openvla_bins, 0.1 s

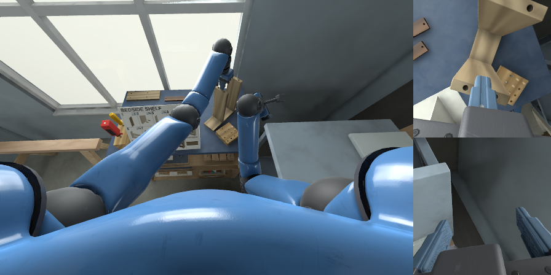R 267 -144 641, 57 -16 80, -38 -92 8, 94. L 88 -280 754, 12 30 95, 83 50 -26, 0. Base. Head -2 62. Camera 1677, 0 -47 -88

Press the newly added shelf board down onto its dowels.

128 128 128 128 128 128 255 126 126 127 128 128 128 0 128 128 128 128 128
